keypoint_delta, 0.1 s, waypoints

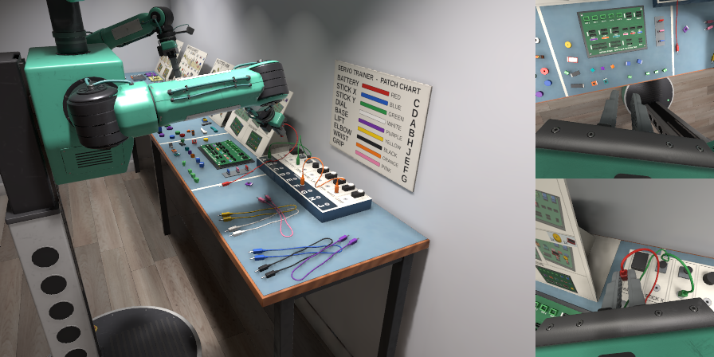R 48 527 1472, 43 71 56, 78 2 -62, 10. L -345 325 1557, 22 97 -12, 12 -15 -98, 19. Base. Camera 669, 0 44 90, 100 0 0

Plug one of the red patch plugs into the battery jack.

R501553500507500495493499507 L500500499 B500500500
